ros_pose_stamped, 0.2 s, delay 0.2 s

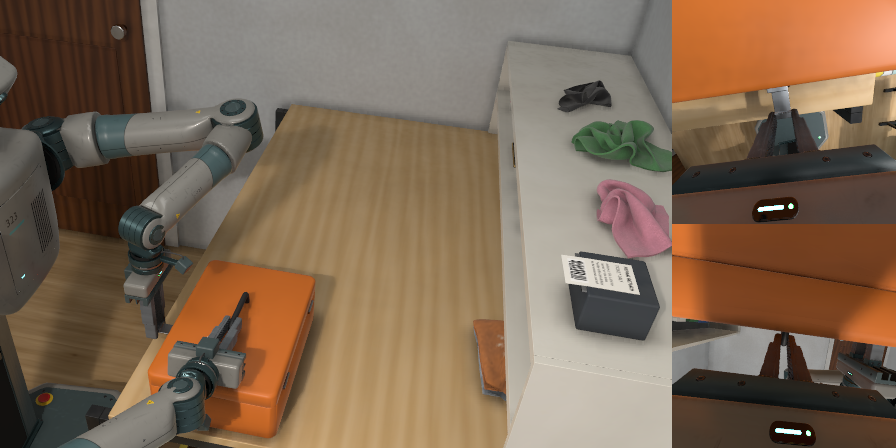R 554 -97 151, 10 97 -22, -99 11 0, 12. L 373 -31 58, 0 0 -100, -11 -99 0, 28. Base. Camera 774 -1033 1068, -3 82 -57, 99 8 6
right_pose: {position: {x: 0.5538, y: -0.0965, z: 0.1513}, orientation: {x: -0.521, y: 0.582, z: 0.418, w: 0.464}}
right_gripper: {position: 0.0119}
left_pose: {position: {x: 0.3733, y: -0.0306, z: 0.0585}, orientation: {x: 0.999, y: -0.054, z: 0.001, w: 0.001}}
left_gripper: {position: 0.0280}
base: {forward: 0.0000, left: 0.0000, turn_left: 0.000}

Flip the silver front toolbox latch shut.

right_pose: {position: {x: 0.5532, y: -0.0987, z: 0.1513}, orientation: {x: -0.521, y: 0.583, z: 0.418, w: 0.463}}
right_gripper: {position: 0.0081}
left_pose: {position: {x: 0.3795, y: -0.0309, z: 0.0839}, orientation: {x: 0.999, y: -0.053, z: 0.002, w: 0.000}}
left_gripper: {position: 0.0247}
base: {forward: 0.0001, left: -0.0001, turn_left: 0.000}
